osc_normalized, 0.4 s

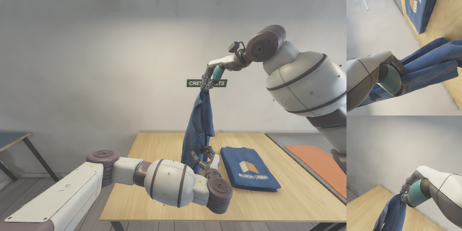R 678 -155 626, 18 32 -93, 93 25 27, 0, tips 21 52 151, 31 68 155, 6 67 152. L 595 -132 293, 83 53 -15, -54 84 0, 28, tips 21 -34 153, 30 -82 154, 6 -83 154. Base. Head 0 28. Camera 130 0 769, 88 0 -47, 0 -100 0

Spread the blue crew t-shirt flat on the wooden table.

[0.000, 0.000, 0.000, 0.000, 0.000, 0.000, 1.00, 0.000, 0.000, 0.000, 0.000, 0.000, 0.000, 0.000, 0.000, 0.000, 0.025, 0.027, -0.006, 0.000, 0.000, 0.000, 0.52, 0.000, 0.000, 0.000, 0.000, 0.000, 0.000, 0.000, 0.000, 0.000, 0.000, 0.000, 0.000, 0.000, 0.000]
